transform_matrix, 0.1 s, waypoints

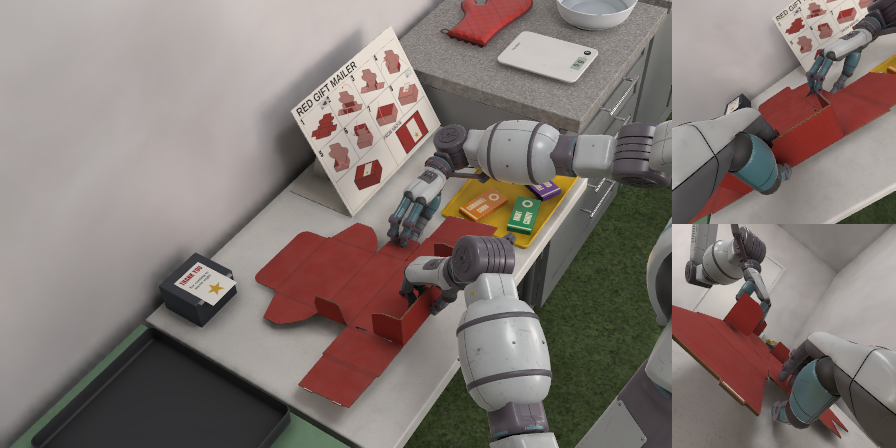R 719 -144 40, 2 65 -76, 3 76 65, 36, tips 21 29 154, 30 86 154, 6 86 155. L 546 43 96, 0 0 -100, -100 2 0, 0, tips 23 -52 150, 30 -69 153, 7 -70 153. Base. Camera 22 942 1338, 46 -55 -69, -81 -58 -8
right matrix: -0.999 0.026 0.021 0.719 0.033 0.760 0.649 -0.144 0.001 0.649 -0.760 0.040; gripper: 0.036; thumb: 0.021 0.029 0.154; index: 0.030 0.086 0.154; middle: 0.006 0.086 0.155
left matrix: -0.022 -1.000 0.001 0.546 -1.000 0.022 0.004 0.043 -0.004 -0.001 -1.000 0.096; gripper: 0.000; thumb: 0.023 -0.052 0.150; index: 0.030 -0.069 0.153; middle: 0.007 -0.070 0.153
base: 0.000 0.000 0.000

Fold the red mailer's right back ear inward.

right matrix: -1.000 0.016 0.018 0.719 0.024 0.761 0.649 -0.116 -0.004 0.649 -0.761 0.040; index: 0.030 0.086 0.155; middle: 0.006 0.086 0.154
left matrix: -0.022 -1.000 -0.002 0.546 -1.000 0.022 0.004 0.043 -0.004 0.002 -1.000 0.098; thumb: 0.026 -0.077 0.138; index: 0.029 -0.049 0.144; middle: 0.007 -0.061 0.149
